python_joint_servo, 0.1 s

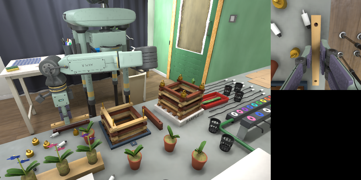R joints -11 106 83 120 73 88 -19, 482 -321 54, 0 0 -100, -100 1 0, 15. Torso joints 581. Base. Camera 1097 -297 471, -79 41 -46, 47 88 -1
arm.servo_j([-0.190, 1.849, 1.448, 2.093, 1.271, 1.534, -0.334])
arm.gripper.move(0.015)
torso.move(0.581)
base.move(0.000, 0.000, 0.000)

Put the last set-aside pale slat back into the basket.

arm.servo_j([-0.221, 1.904, 1.327, 2.044, 1.164, 1.622, -0.242])
arm.gripper.move(0.009)
